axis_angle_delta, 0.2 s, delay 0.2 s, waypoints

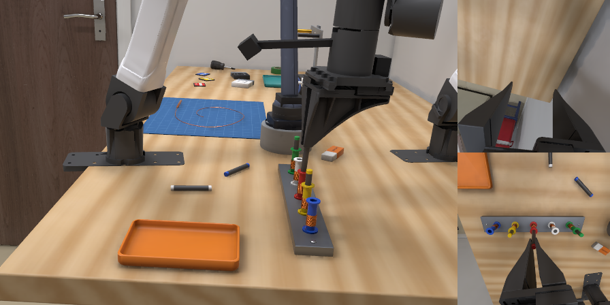R 262 -48 100, -3 -2 -100, -100 -4 3, 7. L 400 296 125, 1 -3 -100, 8 100 -2, 75. Camera 842 -249 281, -93 15 -32, 15 99 4

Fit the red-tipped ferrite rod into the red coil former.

right position: -0.1 -0.2 -1.6; rotation: 0.81 -0.59 0.04 1.9; gripper: 0.0
left position: 0.0 0.0 0.0
